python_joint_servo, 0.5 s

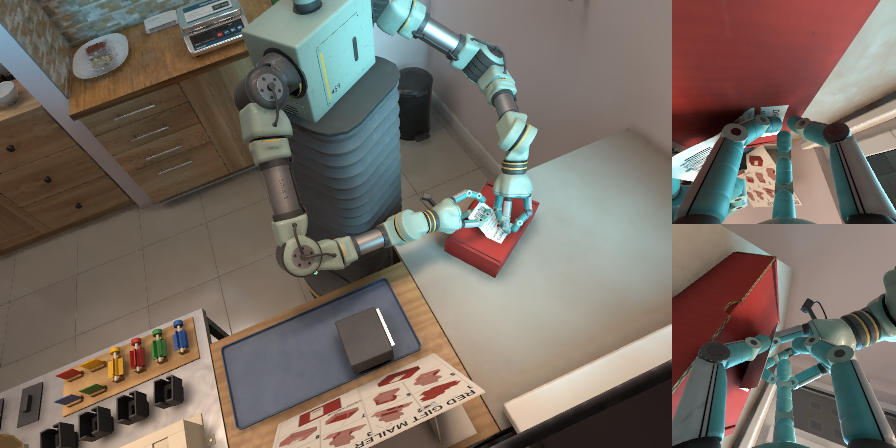R joints 39 37 -78 100 -13 -7 86, 503 11 909, 51 82 -26, 44 1 90, 27, tips 0 -26 146, 17 10 147, -17 10 146. L joints 53 24 -70 83 78 -61 -77, 585 15 873, 30 -51 -80, 82 57 -5, 8, tips 0 13 147, 9 -6 146, -11 -6 147. Torso joints 461. Base. Camera 672 -642 1802, -44 37 -82, 79 59 -16
right.servo_j([0.678, 0.643, -1.356, 1.747, -0.234, -0.117, 1.505])
right.gripper.move(0.027)
right.move_thumb(0.000, -0.026, 0.146)
right.move_index(0.017, 0.010, 0.147)
right.move_middle(-0.017, 0.010, 0.146)
left.servo_j([0.926, 0.425, -1.214, 1.446, 1.358, -1.070, -1.339])
left.gripper.move(0.008)
left.move_thumb(0.000, 0.013, 0.147)
left.move_index(0.009, -0.006, 0.146)
left.move_middle(-0.011, -0.006, 0.147)
torso.move(0.461)
base.move(0.000, 0.000, 0.000)

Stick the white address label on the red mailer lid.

right.servo_j([0.616, 0.680, -1.345, 1.869, -0.228, -0.207, 1.500])
right.gripper.move(0.025)
right.move_thumb(0.000, -0.021, 0.147)
right.move_middle(-0.017, 0.010, 0.147)
left.servo_j([0.922, 0.424, -1.216, 1.441, 1.356, -1.069, -1.343])
left.gripper.move(0.018)
left.move_index(0.024, -0.009, 0.150)
left.move_middle(-0.011, -0.007, 0.147)
